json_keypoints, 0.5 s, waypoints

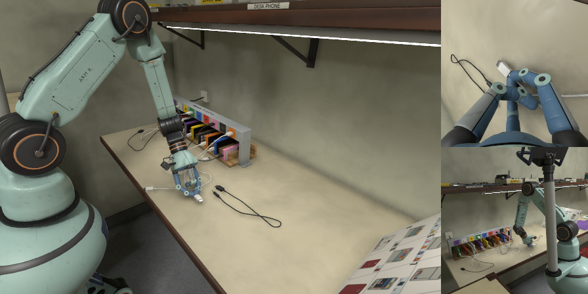R 353 -79 10, -5 -62 -78, 4 78 -62, 11, tips 0 29 103, 5 -3 141, -5 -3 141. Base. Camera 7 -655 536, 55 70 -46, 79 -62 1
{"arm": {"points": [358.3, -4.2, 104.1, 351.9, -90.9, 19.9, 353.3, -66.4, 0.4], "thumb": [0.0, 28.8, 102.6], "index": [5.2, -3.1, 141.1], "middle": [-5.2, -3.1, 141.2]}, "base": [0.0, 0.0, 0.000]}

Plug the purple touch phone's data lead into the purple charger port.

{"arm": {"points": [333.0, 37.3, 164.0, 298.5, -43.6, 80.1, 311.5, -16.1, 57.0], "thumb": [0.0, 29.6, 102.5], "index": [-10.1, -5.2, 131.0], "middle": [10.0, -5.2, 132.0]}, "base": [0.0, 0.1, 0.000]}
